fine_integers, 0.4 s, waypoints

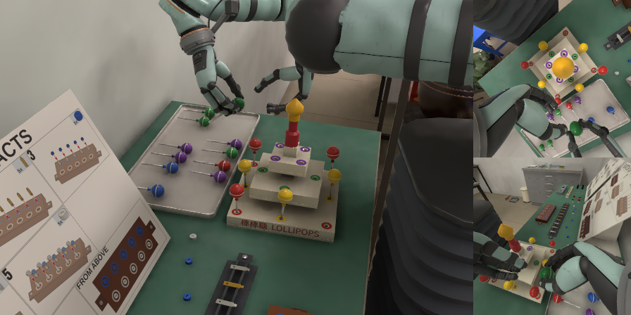R 465 -138 976, -65 -13 -75, 21 92 -34, 18, tips 13 23 104, 20 54 106, 5 54 106. L 409 -141 986, 85 -2 -52, 52 8 85, 32, tips 13 -17 105, 20 -62 105, 6 -61 105. Base. Camera 403 713 1398, 6 -84 -54, -100 -8 2
46510,-13758,97560,-4226,-24020,3312,1797,1271,2339,10439,1961,5373,10553,522,5420,10558,40880,-14085,98592,15280,16405,8308,3216,1272,-1688,10455,1971,-6187,10542,572,-6139,10506,0,0,0

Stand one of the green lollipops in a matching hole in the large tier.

46521,-13745,97560,-4229,-24016,3325,341,1347,3658,10084,1883,4786,10404,498,4739,10310,43439,-14004,98346,13436,17250,8990,3241,1238,-1650,10459,1966,-6217,10540,576,-6136,10507,12,2,0
